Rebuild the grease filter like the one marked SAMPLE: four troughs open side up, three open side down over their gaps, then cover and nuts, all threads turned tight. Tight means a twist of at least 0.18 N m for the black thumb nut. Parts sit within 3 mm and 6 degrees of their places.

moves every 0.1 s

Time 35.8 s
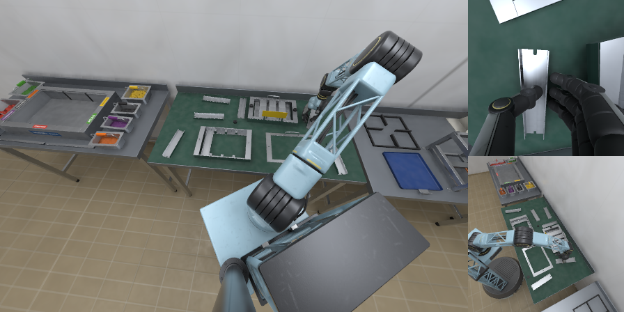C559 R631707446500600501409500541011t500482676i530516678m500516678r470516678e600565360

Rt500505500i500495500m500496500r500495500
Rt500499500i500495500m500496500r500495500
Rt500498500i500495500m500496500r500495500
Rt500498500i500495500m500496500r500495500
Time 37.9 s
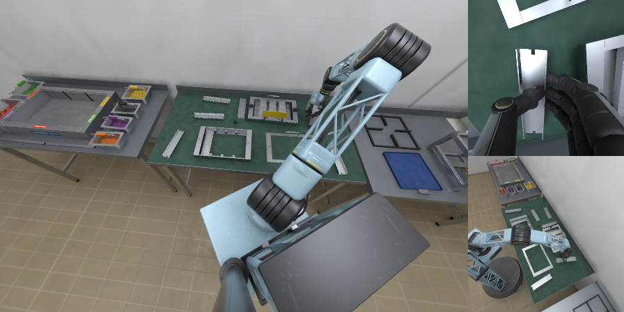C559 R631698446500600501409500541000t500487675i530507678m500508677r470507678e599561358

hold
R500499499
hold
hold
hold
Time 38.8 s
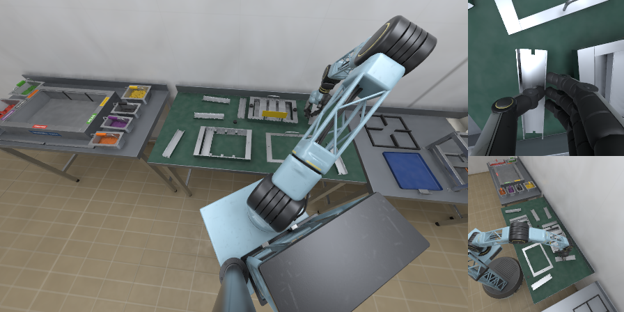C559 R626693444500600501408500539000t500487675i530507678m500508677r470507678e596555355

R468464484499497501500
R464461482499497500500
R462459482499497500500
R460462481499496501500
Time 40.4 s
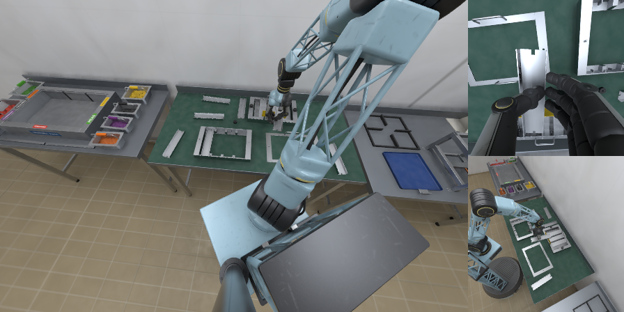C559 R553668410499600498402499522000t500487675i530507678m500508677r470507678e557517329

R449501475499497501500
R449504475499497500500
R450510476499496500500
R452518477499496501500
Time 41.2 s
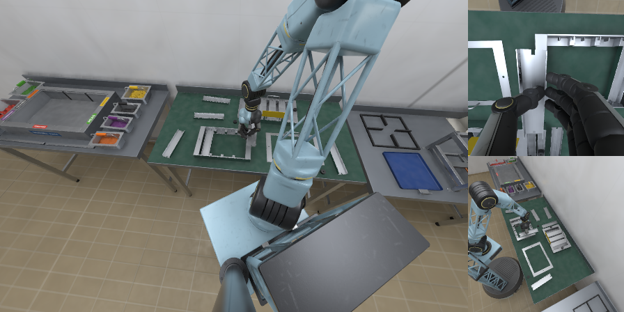C559 R514682392498600496401499513000t500487675i530507678m500508677r470507678e543517335

R465528483500497500500
R471523486
R479517490
R486513493500499501500
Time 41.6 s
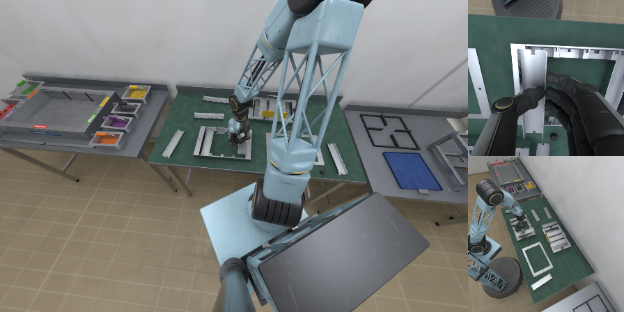C559 R502692386499600496401499510000t500487675i530507678m500508677r470507678e536521344

R491508495i500495498m500496498r500493497
R494504497
R496502498
hold
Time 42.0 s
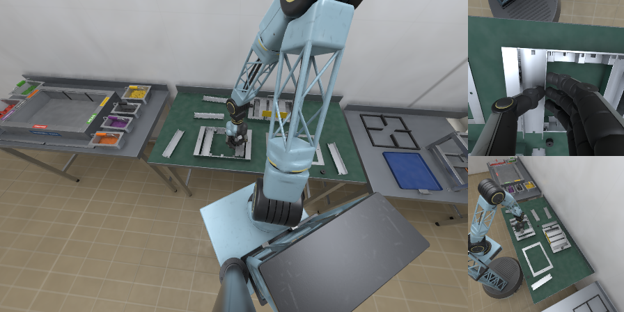C559 R499694385498600496400498510000t500487675i530507678m500508677r470507678e534522346

R501500500
hold
hold
hold
R501501501
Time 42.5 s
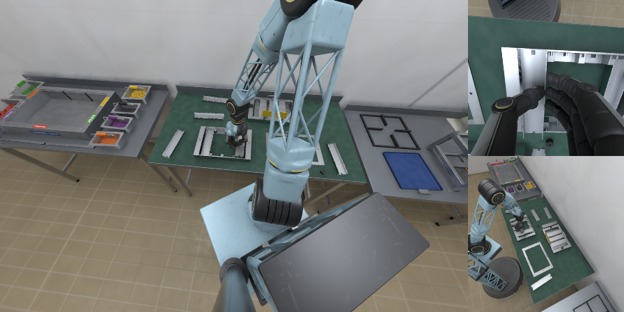C559 R500694385498600496400498510000t500487675i530507678m500508677r470507678e534522346

R502504501
R501506501
R500507501
R500505502500500499500
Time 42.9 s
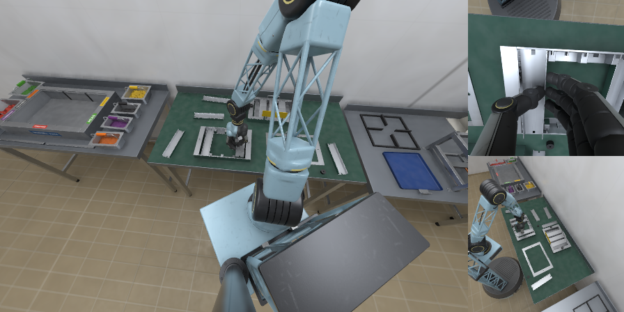C559 R500696385498600495400498510000t500487675i530507678m500508677r470507678e534523348

R501504504
R500504503
R500505501502500500500
R500508500503500500500
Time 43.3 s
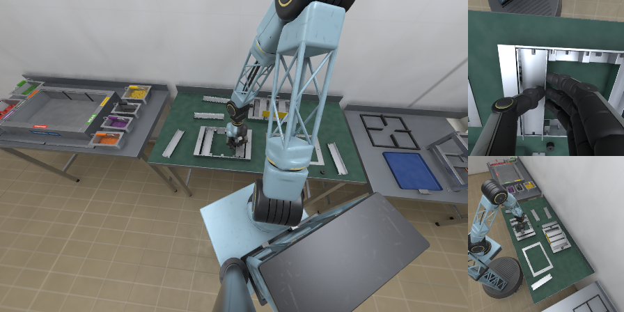C559 R500698386498600496400499510000t500487675i530507678m500508677r470507678e532525350

R500509499503500500500
R500510498502500500500
R501510498502500499500
R500509499
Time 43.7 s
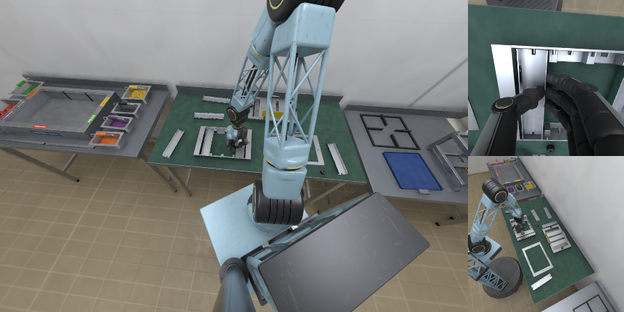C559 R500702386498600499400498510000t500487675i530507678m500508677r470507678e528526352

R499509500
R500509500
R500508500
hold
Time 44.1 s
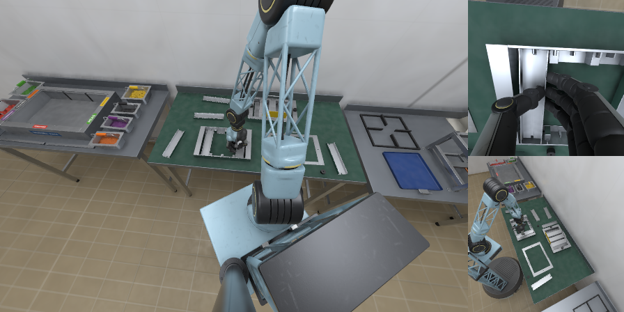C559 R500705386499600500400499510000t500487675i530508678m500508677r470506677e525527354

hold
hold
R500505500
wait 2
R500503500
R500500500
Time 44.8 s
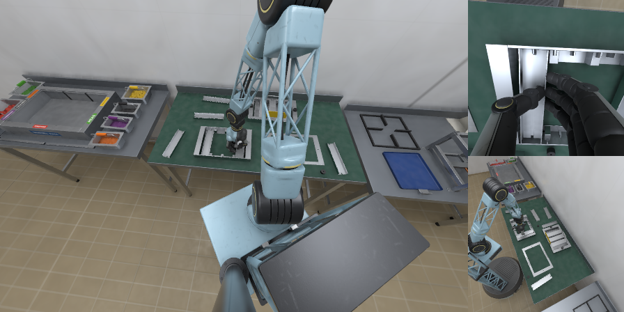C559 R500705386500600500400500510000t500487675i530508678m500508677r470506677e524527354

R500494500
R500488500
R501481500
R500479500
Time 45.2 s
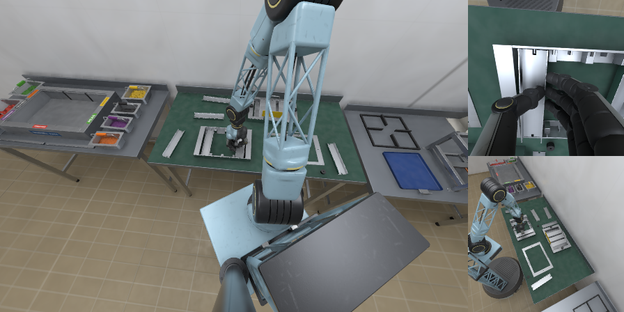C559 R500699386499600500400499510000t500486675i530508678m500508677r470507678e528524350

R500480500
R500484500
R500491499
hold
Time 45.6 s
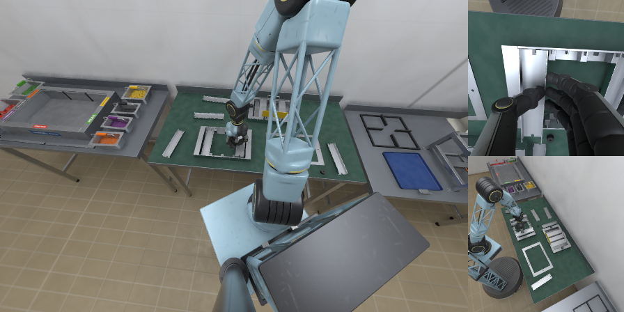C559 R500694385499600500400499510000t500486675i530508678m500508677r470507678e531521345

hold
hold
R500499500
hold
hold
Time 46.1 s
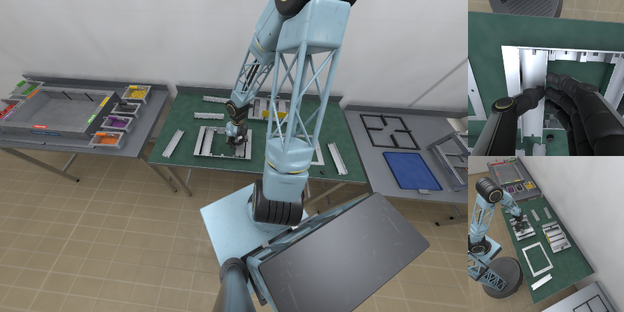C559 R500694385499600500400499510000t500486675i530508678m500508677r470507678e531521344

hold
R500501501498500501500
R500501501496500501500
R500502502494499501500
R499501502493498501500
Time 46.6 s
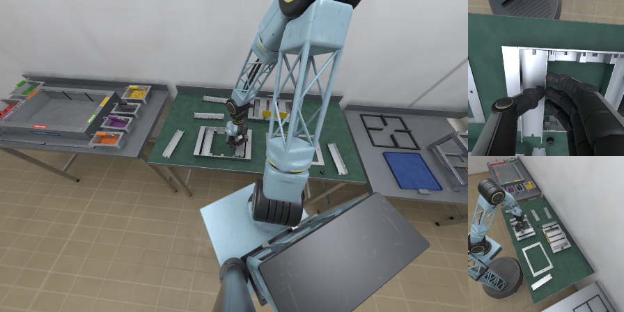C559 R500694386498600495400499509000t500486675i530508678m500508677r470507678e534523347

R499501502494499500500
R499501502495499500500
R499504500
R500506500
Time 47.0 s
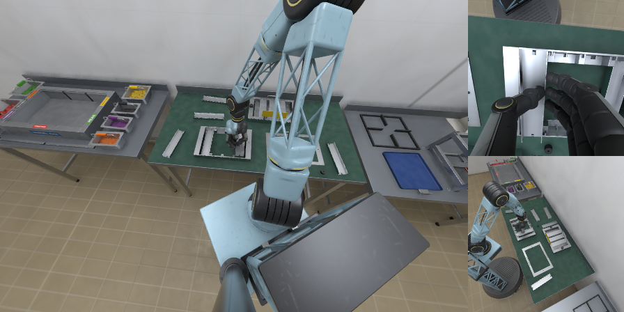C559 R500695386498599488400499507000t500486675i530508678m500508677r470507678e537525351

R501506502
R501504504
R501504503
R500505502502500500500
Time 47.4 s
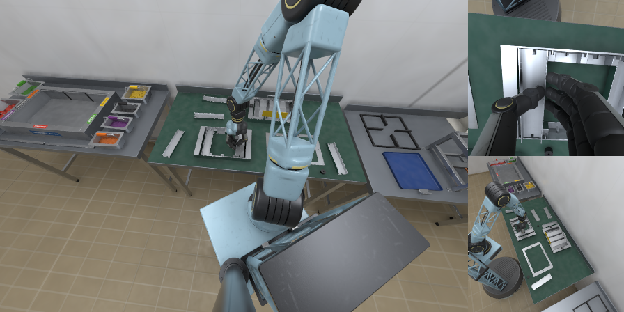C559 R500697387498599488400499507000t500486675i530508678m500508677r470507678e537527353

R500508500503500500500
R500509499503500500500
R500510498502500500500
R500510498502501500500
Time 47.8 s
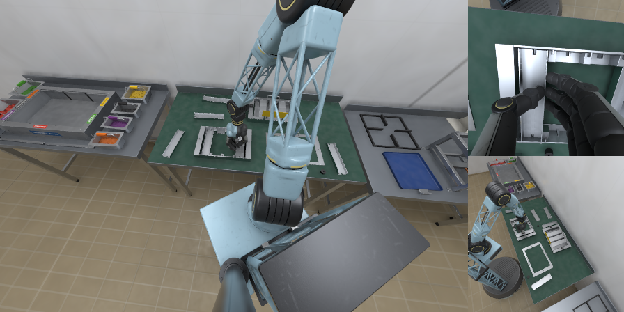C559 R500700387498600491400499507000t500486675i530508678m500508677r470507678e535528355

R500510499
R500509500
R500508500
R499507500t500510495i500495498m500497499
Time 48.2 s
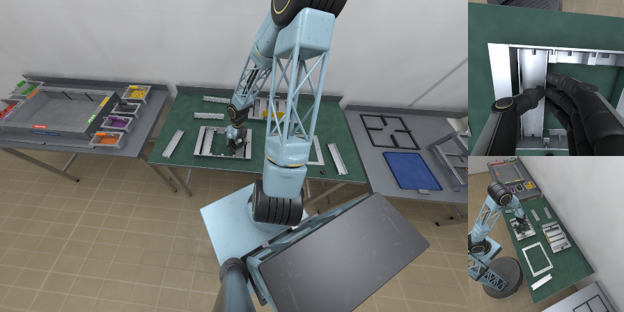C559 R500705386498600493400498508000t500486675i530508678m500508677r470507678e532530357

hold
R500501500
hold
hold
